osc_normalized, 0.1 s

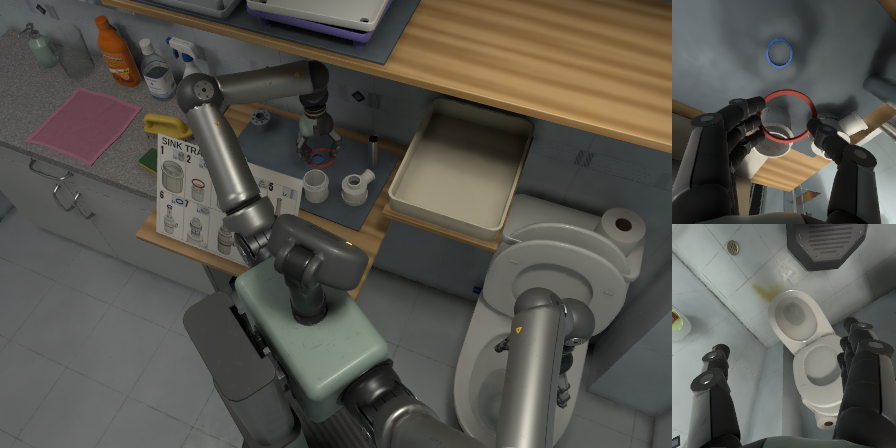R 369 -310 228, 0 0 -100, 0 100 0, 126, tips 0 -75 145, 23 74 147, 0 74 147, -23 74 147. L 381 503 110, -5 -9 -99, 84 -54 1, 54, tips 0 37 145, 23 -30 147, 0 -35 146, -23 -30 146. Base. Camera -128 -430 1339, 28 48 -83, 83 -56 -4

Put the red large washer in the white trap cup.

[0.000, 0.000, 0.000, 0.000, 0.000, 0.000, -1.00, 0.000, 0.000, 0.000, 0.000, 0.000, 0.000, 0.000, 0.000, 0.000, 0.000, 0.000, 0.000, -0.083, -0.070, 0.020, -0.023, 0.018, 0.000, 0.39, 0.000, 0.000, 0.000, 0.000, 0.000, 0.000, 0.000, 0.000, 0.000, 0.000, 0.000, 0.000, 0.000, 0.000, 0.000]
